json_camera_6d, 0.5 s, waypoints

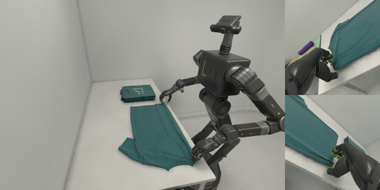R 214 65 1414, -21 88 44, -96 -9 -27, 45, tips 15 17 124, 21 77 125, 4 77 125, -12 77 122, -28 79 109. L 334 358 884, -21 87 44, 96 9 27, 42, tips 15 -19 125, 21 -75 125, 4 -75 125, -12 -76 122, -28 -78 109. Base. Camera 784, 0 -88 -48
{"right": {"position": [0.214, 0.065, 1.414], "rotation": [0.193, 0.473, -0.860, -0.959, -0.092, -0.266], "gripper": 0.045, "thumb": [0.015, 0.017, 0.124], "index": [0.021, 0.077, 0.125], "middle": [0.004, 0.077, 0.125], "ring": [-0.012, 0.077, 0.122], "little": [-0.028, 0.079, 0.109]}, "left": {"position": [0.334, 0.358, 0.884], "rotation": [-0.199, -0.480, 0.854, 0.958, 0.088, 0.273], "gripper": 0.042, "thumb": [0.015, -0.019, 0.125], "index": [0.021, -0.075, 0.125], "middle": [0.004, -0.075, 0.125], "ring": [-0.012, -0.076, 0.122], "little": [-0.028, -0.078, 0.109]}, "base": [0.000, 0.000, 0.000]}

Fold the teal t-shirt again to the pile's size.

{"right": {"position": [0.194, 0.012, 1.385], "rotation": [0.193, 0.477, -0.857, -0.979, 0.031, -0.203], "gripper": 0.050, "thumb": [0.015, 0.014, 0.124], "index": [0.021, 0.079, 0.125], "middle": [0.004, 0.079, 0.125], "ring": [-0.012, 0.079, 0.122], "little": [-0.028, 0.082, 0.109]}, "left": {"position": [0.314, 0.305, 0.855], "rotation": [-0.192, -0.478, 0.857, 0.979, -0.037, 0.198], "gripper": 0.049, "thumb": [0.015, -0.015, 0.125], "index": [0.021, -0.079, 0.125], "middle": [0.004, -0.079, 0.125], "ring": [-0.012, -0.080, 0.122], "little": [-0.028, -0.081, 0.109]}, "base": [0.000, 0.000, 0.000]}
